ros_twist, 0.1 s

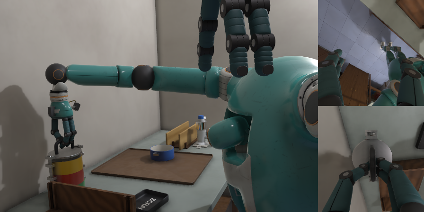R 618 -313 187, 0 0 -100, -80 60 0, 0, tips 0 -3 144, 12 3 145, -12 3 145. L 302 409 451, 0 0 -100, 0 -100 0, 126, tips 0 75 145, 12 -74 147, -12 -74 147. Base. Camera 418 744 454, -12 -98 -15, -99 13 -4

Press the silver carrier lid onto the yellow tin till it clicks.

right_twist: {linear: {x: 0.000, y: 0.000, z: 0.000}, angular: {x: 0.00, y: 0.00, z: 0.00}}
right_gripper: {position: 0.000}
right_thumb: {thumb_x: 0.000, thumb_y: 0.000, thumb_z: 0.000}
right_index: {index_x: 0.000, index_y: 0.000, index_z: 0.000}
right_middle: {middle_x: 0.000, middle_y: 0.000, middle_z: 0.000}
left_twist: {linear: {x: 0.000, y: 0.000, z: 0.000}, angular: {x: 0.00, y: 0.00, z: 0.00}}
left_gripper: {position: 0.126}
left_thumb: {thumb_x: 0.000, thumb_y: 0.000, thumb_z: 0.000}
left_index: {index_x: 0.000, index_y: 0.000, index_z: 0.000}
left_middle: {middle_x: 0.000, middle_y: 0.000, middle_z: 0.000}
cmd_vel: {linear: {x: 0.000, y: 0.000}, angular: {z: 0.00}}
